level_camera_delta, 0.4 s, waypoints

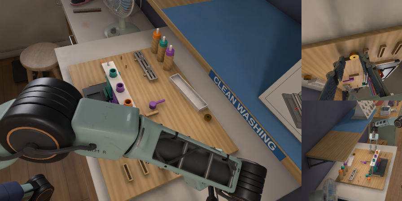R 125 622 279, -28 82 50, -87 0 -49, 41. Base. Camera 671, 6 78 62, 100 -8 0

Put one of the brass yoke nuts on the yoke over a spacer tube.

R498504502500509501499 B500500500
